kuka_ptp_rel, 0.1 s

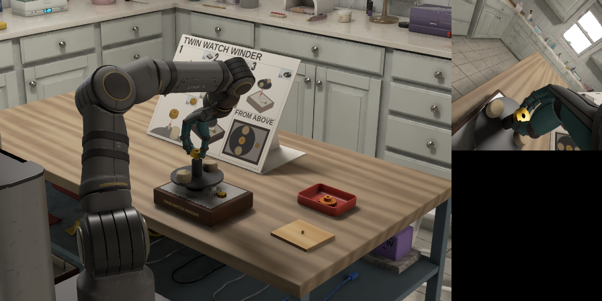R joints 118 -39 110 86 73 87 -102, 470 211 130, 0 0 -100, 2 100 0, 22, tips 14 21 105, 20 56 105, 6 57 104. Torso joints 475. Base. Camera -614 -857 732, 69 62 -37, 67 -74 0

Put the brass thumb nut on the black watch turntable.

PTP_REL {A1 -7.61, A2 -0.49, A3 -5.81, A4 4.32, A5 -0.24, A6 -6.99, A7 9.85}
GRIP(7.1)
